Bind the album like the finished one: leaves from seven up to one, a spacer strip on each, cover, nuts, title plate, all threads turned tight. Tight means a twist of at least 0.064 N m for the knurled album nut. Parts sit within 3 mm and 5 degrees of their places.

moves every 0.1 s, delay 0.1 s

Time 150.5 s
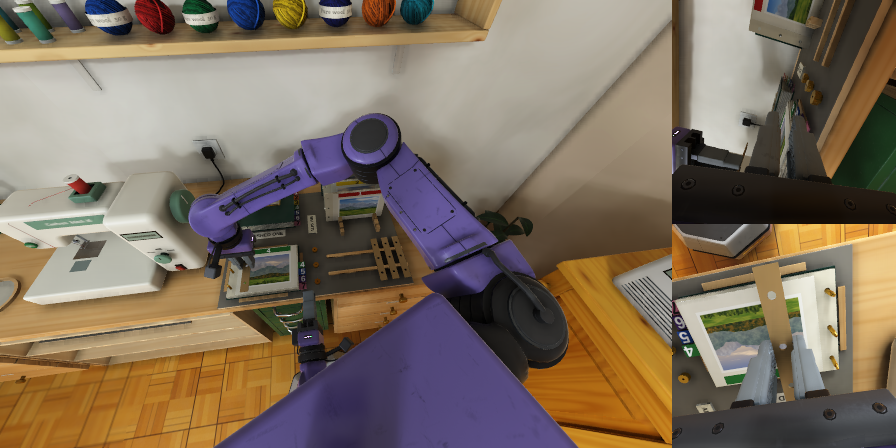C554 R437644321500600499401500487020e514559331 L481654304488500599509600501014e426643194 E469554

R458511506e466524480
R464514505e470525481
R476516504501500501500e480523487
R488517502e488516492
R495517501
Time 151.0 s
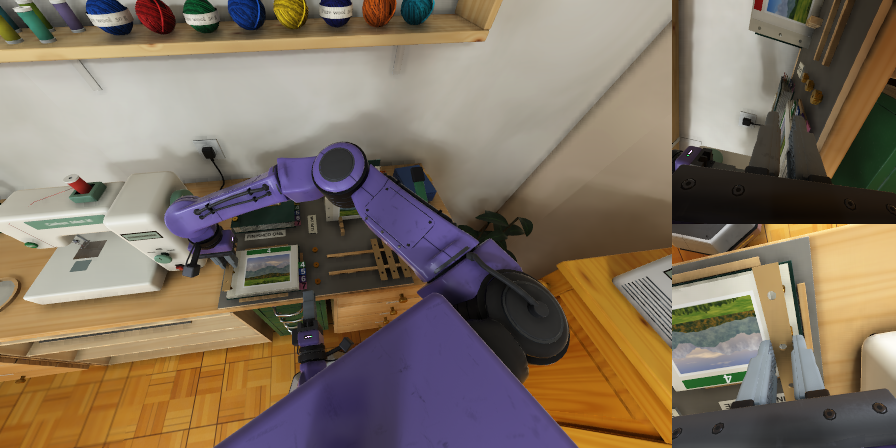C554 R423649323501600499401501487020e502567324 L481654304488500599509600501014e426643194 E469554

R499516500
R499514500
R500512500
R500509500
hold
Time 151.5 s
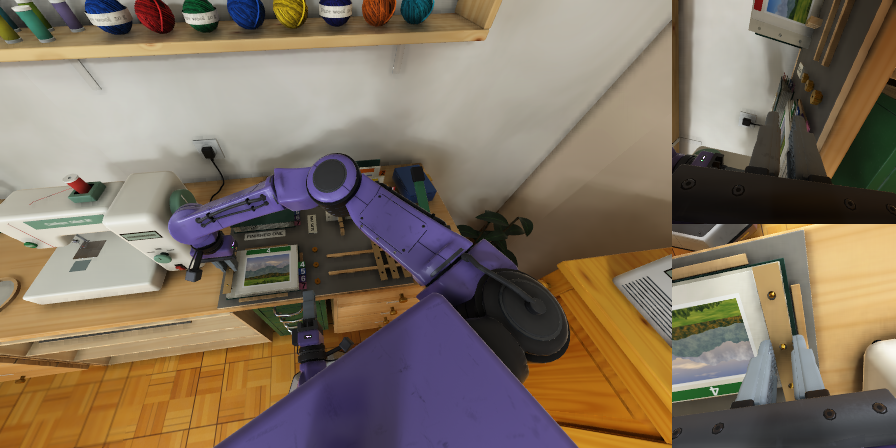C554 R422655323500600500401500487020e500571322 L481654304488500599509600501014e426643194 E469554

R500503500
hold
hold
hold
R500503500
R501506500
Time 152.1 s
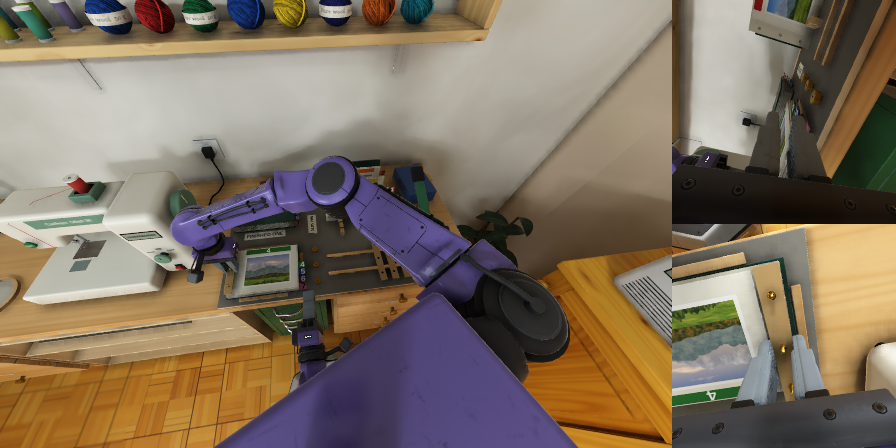C554 R422656323500600500401500487020e500572322 L481654304488500599509600501014e426643194 E469554

R501507500
R500506500
R500504500
R500502500500500500510
R500501500500500500508
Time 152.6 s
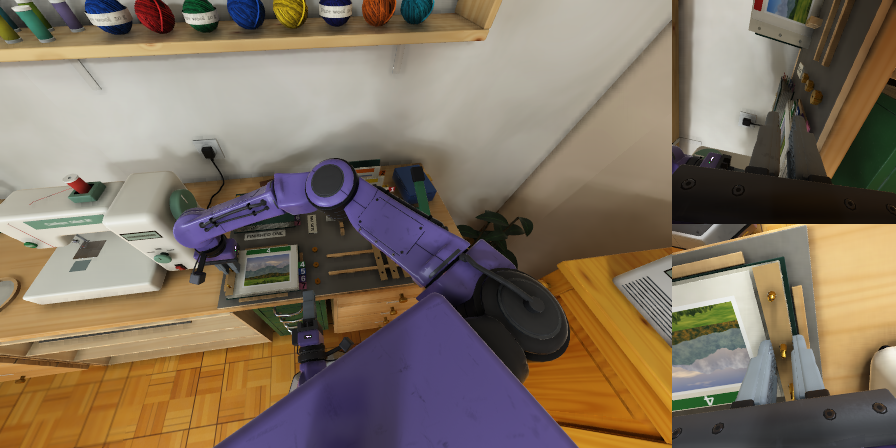C554 R422658323500600500401500487020e500573322 L481654304488500599509600501014e426643194 E469554

hold
hold
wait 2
R500491500
R501482500500500500488
R507470504500497500500e511482509
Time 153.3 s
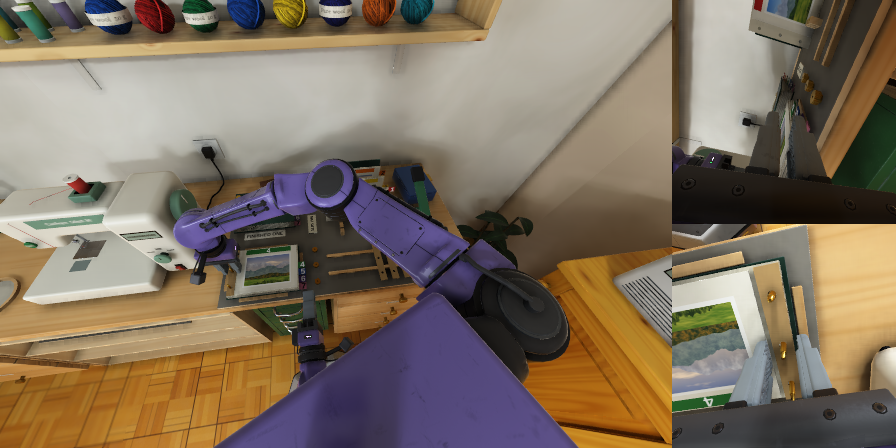C554 R422658323500600500401500487028e500573322 L481654304488500599509600501014e426643194 E469554

R515463509500494500500e520477515
R529461519500488500500e534476524
R542463527500482500500e545477529
R551466533500478500500e554479530
R556468536500476500500e560482528
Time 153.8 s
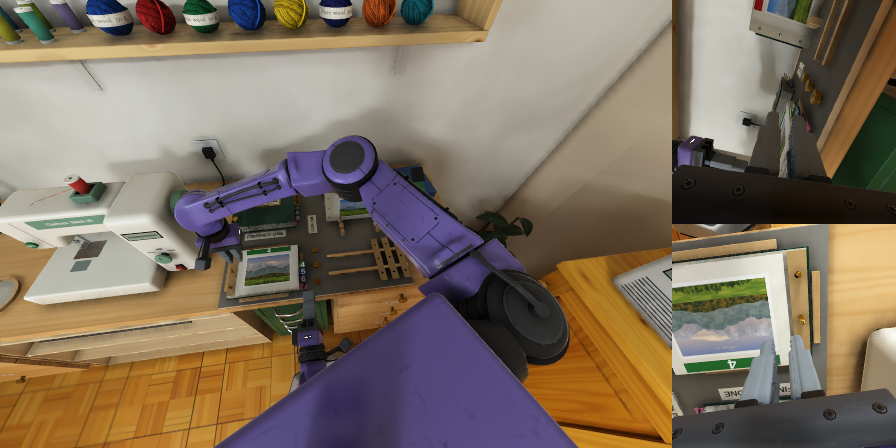C554 R429645328500600500403500477016e509565329 L481655304488500599509600501014e426643194 E469554

R558468537500475499500e561483523
R559468537500475499500e561487519
R559469537500475499500e561491515
R559469537500475499500e560494511 L499499499501500500522
R559470537499475499500 L497493499503502500500
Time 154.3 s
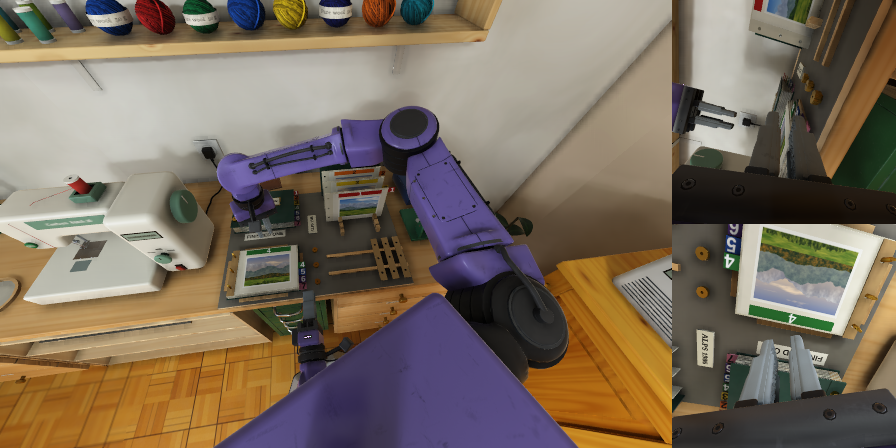C554 R451632343499600501416500446016e533558338 L481654304488500599509600501014e426643194 E469554

R559471537499475499500 L494484497507504500500
R559477537500475499500 L488471495512507500500
R560484538500474499500e553506498 L484460493517510500500
R560491538500474499500e552512496 L482458493521512499500
R561497539500474499500e550516494 L483462495522513499500
